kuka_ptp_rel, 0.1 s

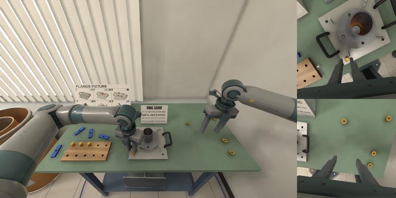R joints 83 64 -77 124 -89 97 -120, 488 -339 294, 0 0 -100, 0 -100 0, 70. L joints 76 30 -84 131 80 -97 81, 423 87 215, 0 0 -100, -33 -94 0, 25. Torso joints 715. Base. Head 0 35. Camera 143 -1 756, 81 0 -58, 0 -100 0

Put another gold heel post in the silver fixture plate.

R: PTP_REL {A1 0.02, A2 -0.04, A3 0.00, A4 0.01, A5 0.01, A6 0.02, A7 0.05}
L: PTP_REL {A1 0.21, A2 2.59, A3 0.60, A4 0.50, A5 0.59, A6 0.04, A7 -0.65}
